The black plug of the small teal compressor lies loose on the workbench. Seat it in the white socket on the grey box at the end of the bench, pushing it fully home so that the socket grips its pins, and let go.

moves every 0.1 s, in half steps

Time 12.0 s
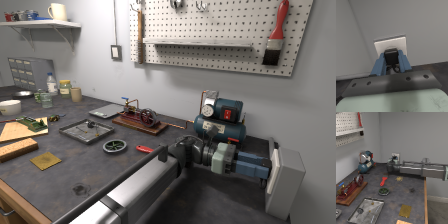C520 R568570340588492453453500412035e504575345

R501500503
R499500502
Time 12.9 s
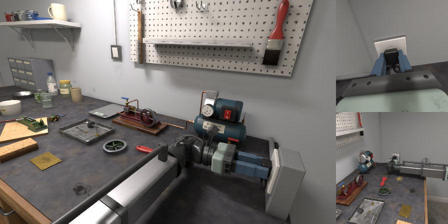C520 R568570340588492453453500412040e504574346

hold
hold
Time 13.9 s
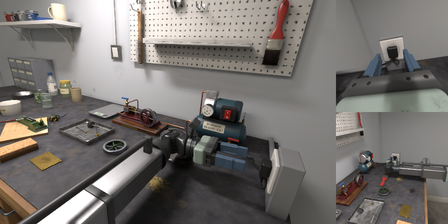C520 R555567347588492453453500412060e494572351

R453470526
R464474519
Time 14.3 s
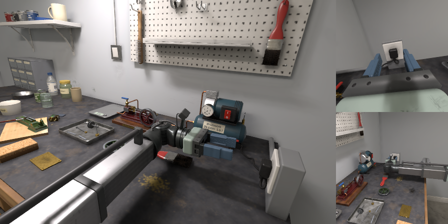C520 R549563350588492453453500412060e487568354

R500498500
hold
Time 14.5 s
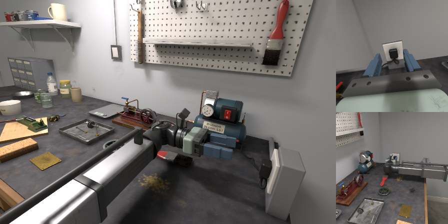C520 R549563350588492453453500412060e487568355

hold
R500500500
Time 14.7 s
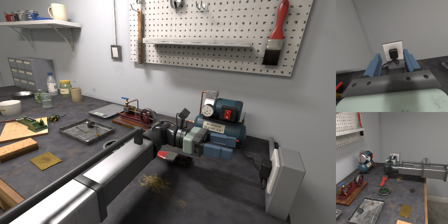C520 R549563350588492453453500412060e487568355

hold
hold
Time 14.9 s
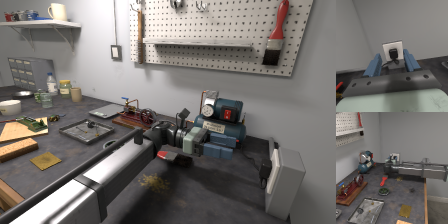C520 R549563350588492453453500412060e487568355

hold
hold
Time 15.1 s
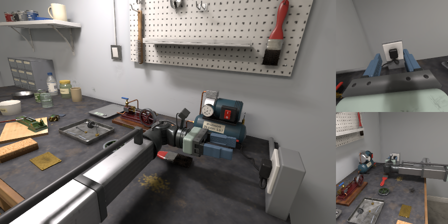C520 R549563350588492453453500412060e487568355

done
